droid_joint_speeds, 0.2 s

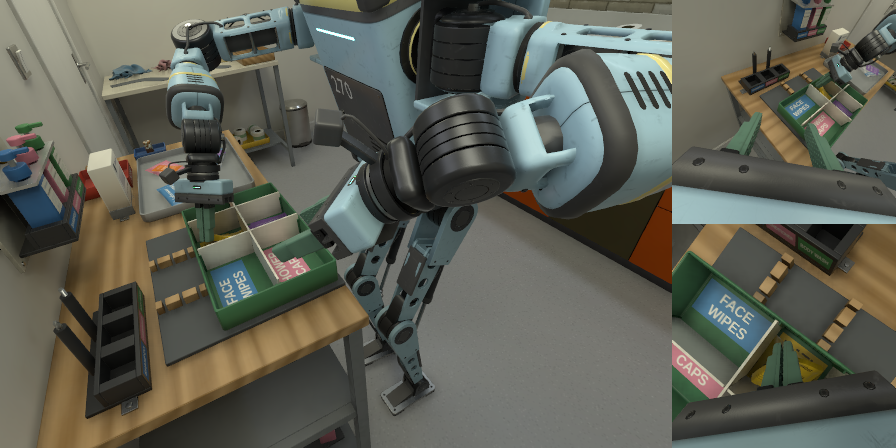R joints 105 20 -113 101 -113 46 40, 474 8 897, 26 34 -90, 80 -61 0, 2. L joints 108 110 -93 132 -59 42 -40, 359 364 1096, 56 -60 -57, -73 -68 2, 60. Torso joints 482. Base. Camera 440 701 1352, -29 -75 -59, -90 42 -9

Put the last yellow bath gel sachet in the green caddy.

[-0.18, -0.12, -0.03, -0.22, -0.11, -0.08, -0.02, 0.99, 0.00, 0.00, 0.00, 0.00, 0.00, 0.00, 0.00, 0.45, 0.000, 0.000, 0.000, 0.00]
